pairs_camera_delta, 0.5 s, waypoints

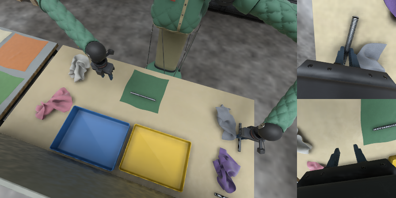R -249 -134 812, -4 40 92, 95 31 -9, 44. L 564 234 831, -4 39 92, -95 -29 8, 16. Base. Camera 847, 4 -39 -92

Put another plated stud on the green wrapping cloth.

R: position x=+0 y=+0 z=+0 | L: position x=+1 y=-11 z=-25 grip=-16 | base forward=+0 left=+0 turn_left=+0.0
